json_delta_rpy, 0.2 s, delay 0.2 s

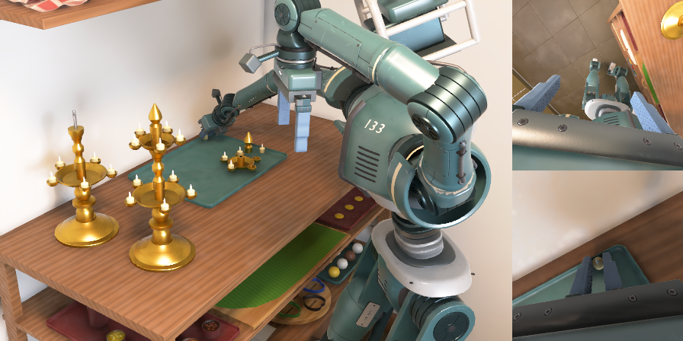R 336 -865 27, 31 -63 -71, -89 -45 0, 17. L 316 156 468, 0 0 -100, 0 -100 0, 110. Base. Camera 599 1182 921, -19 -87 -45, -98 20 2

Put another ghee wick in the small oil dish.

{"right": {"position": {"x": -2.0, "y": 3.7, "z": 21.2}, "rotation": {"roll": 0.0, "pitch": -0.1, "yaw": -0.5}, "grip": 0.13}}
